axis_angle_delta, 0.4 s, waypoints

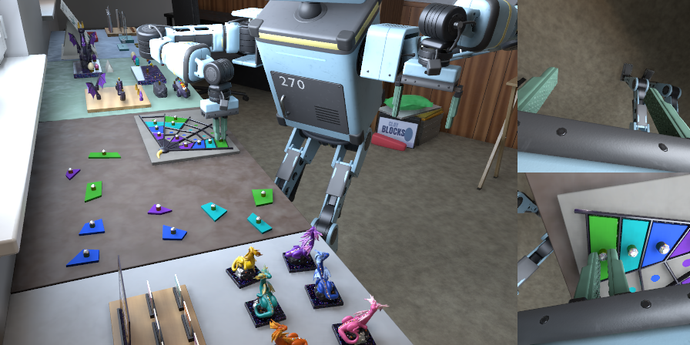R 340 -179 839, -1 0 -100, 87 -50 -1, 11. L 368 428 1050, 0 0 -100, 0 -100 0, 110. Base. Camera 1369 626 1388, -75 -48 -46, -55 84 3

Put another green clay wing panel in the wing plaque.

right position: 0.0 0.0 -0.1; rotation: 0.25 0.96 0.13 0.1; gripper: 2.2
left position: 0.0 0.0 0.0
base: 0.0 0.0 0.0
